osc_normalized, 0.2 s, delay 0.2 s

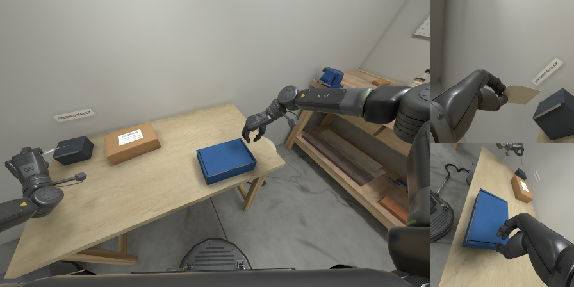R 511 -173 1013, 0 0 -100, 2 100 0, 13, tips 15 33 124, 24 61 126, 7 61 126, -10 40 66, -21 39 60. L 416 671 1039, 61 69 -39, -40 -15 -90, 0, tips 15 -43 123, 23 -54 125, 6 -53 124, -10 -43 56, -22 -42 51. Base. Head -1 48. Camera 70 0 1479, 67 -1 -74, -2 -100 0

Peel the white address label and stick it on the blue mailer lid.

[0.000, 0.000, 0.000, 0.000, 0.000, 0.000, 0.72, 0.000, 0.000, 0.000, 0.000, 0.000, 0.000, 0.000, 0.000, 0.000, 0.000, 0.000, 0.000, 0.000, 0.000, 0.000, -0.004, -0.001, 0.005, 0.000, 0.000, 0.000, 1.00, 0.000, 0.000, 0.000, 0.000, 0.000, 0.000, 0.000, 0.000, 0.000, 0.000, 0.000, 0.000, 0.000, 0.000, 0.000, 0.000, 0.000, 0.000, 0.000, 0.000]
